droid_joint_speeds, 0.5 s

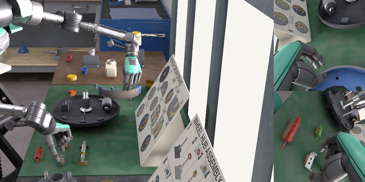R joints 61 37 -55 60 99 -79 -106, 572 -212 42, 25 8 -96, -36 93 -1, 34, tips 15 13 124, 15 81 125, 6 44 74, -10 40 66, -22 39 60. L joints 54 62 -52 70 106 -69 -52, 515 374 61, -17 -7 -98, -63 78 5, 14, tips 15 -32 125, 23 -62 126, 6 -61 125, -10 -40 66, -21 -39 60. Torso joints 272. Base. Camera 1338 -1214 800, -40 83 -39, 90 44 2

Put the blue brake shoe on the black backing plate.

[0.00, 0.00, 0.00, 0.00, 0.00, 0.00, 0.00, 0.64, 0.000, 0.000, 0.000, 0.000, 0.000, 0.000, 0.000, 0.000, 0.000, 0.000, 0.000, 0.000, 0.000, 0.000, 0.000, -0.08, 0.00, 0.00, 0.00, 0.01, 0.07, -0.05, 0.85, 0.000, 0.000, 0.000, 0.000, 0.000, 0.000, 0.000, 0.000, 0.000, 0.000, 0.000, 0.000, 0.000, 0.000, 0.000, 0.000, 0.000, 0.000, 0.000]
